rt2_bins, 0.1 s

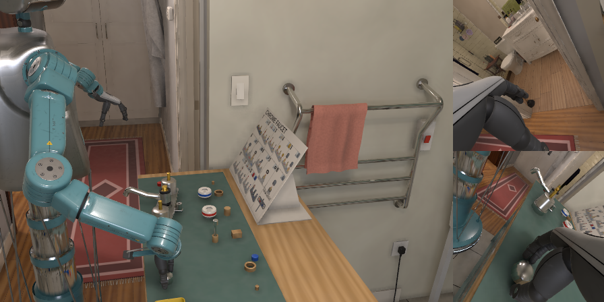R 183 -531 26, 0 0 -100, 54 84 0, 48, tips 15 15 124, 24 78 125, 6 78 125. L 371 335 162, 0 0 -100, -98 -20 0, 96, tips 15 12 123, 21 -106 124, 4 -106 125. Base. Camera -210 -1383 780, 52 76 -39, 83 -55 2

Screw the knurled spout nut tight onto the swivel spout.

0 128 128 128 128 128 128 153 128 128 128 128 128 128 128 128 128 128 128 128 128 128 128 0 128 128 128 128 128 128 128 128 128 128 128 128
